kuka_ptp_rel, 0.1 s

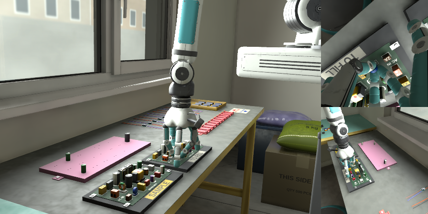R joints -40 47 129 2 5 21, 331 233 19, 0 0 -100, 96 29 0, 3, tips 0 -9 146, 89 -29 145, 7 8 147, -6 8 147, -89 -29 145. Torso joints 762. Camera -272 999 348, 66 -73 -18, -74 -67 3

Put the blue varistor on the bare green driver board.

PTP_REL {A1 -0.19, A2 -0.02, A3 0.18, A4 -0.01, A5 -0.16, A6 0.20}
GRIP(0.0)
